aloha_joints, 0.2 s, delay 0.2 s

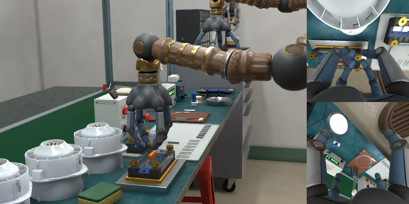R joints 64 89 -84 112 91 -96 -42, 621 -348 275, 0 0 -100, 0 100 0, 195, tips 0 -110 179, 109 0 179, 0 109 179, -109 0 179. L joints 68 62 -81 92 62 -99 158, 672 493 78, 0 0 -100, 75 -67 0, 29, tips 0 24 179, 25 0 179, 0 -25 179, -25 0 179. Torso joints 291. Base. Camera 272 1627 426, 32 -93 -18, -95 -32 -3
[1.187, 1.089, -1.410, 1.609, 1.087, -1.726, 2.754, 0.15, 0.000, 0.024, 0.179, 0.025, 0.000, 0.179, 0.000, -0.025, 0.179, -0.025, 0.000, 0.179, 1.121, 1.550, -1.459, 1.961, 1.591, -1.680, -0.731, 1.00, 0.000, -0.110, 0.179, 0.109, 0.000, 0.179, 0.000, 0.109, 0.179, -0.109, 0.000, 0.179, 0.291, 0.000, 0.000, 0.000]

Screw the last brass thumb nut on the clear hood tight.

[1.189, 1.089, -1.411, 1.611, 1.087, -1.726, 2.746, 0.10, 0.000, 0.019, 0.179, 0.020, 0.000, 0.179, 0.000, -0.020, 0.179, -0.020, 0.000, 0.179, 1.121, 1.550, -1.459, 1.961, 1.591, -1.680, -0.731, 1.00, 0.000, -0.110, 0.179, 0.109, 0.000, 0.179, 0.000, 0.109, 0.179, -0.109, 0.000, 0.179, 0.291, 0.000, 0.000, 0.000]
